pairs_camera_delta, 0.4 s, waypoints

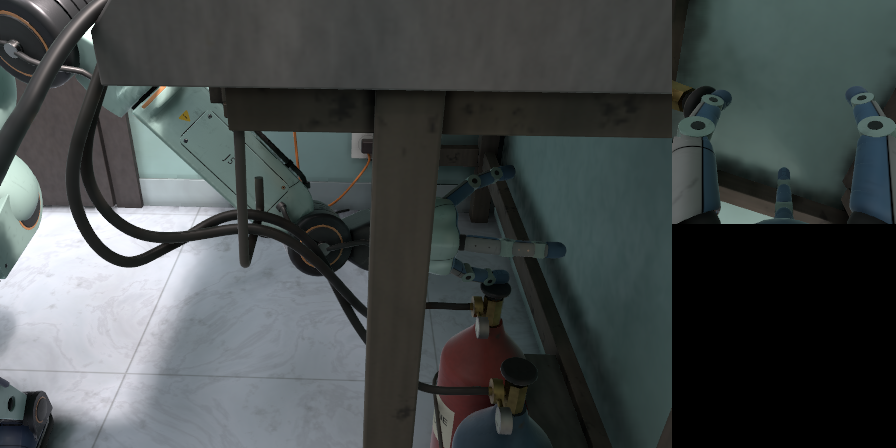R 220 13 780, 97 -1 23, 15 -75 -64, 142, tips 0 -73 149, 71 41 147, -71 41 147. Camera 884, 0 -85 -52

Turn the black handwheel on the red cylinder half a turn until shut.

position x=-1 y=+16 z=+3 rotation rx=-1.7 ry=+1.1 rz=-0.5 grip=+1 thumb thumb_x=+0 thumb_y=-42 thumb_z=-24 index index_x=+0 index_y=+0 index_z=+0
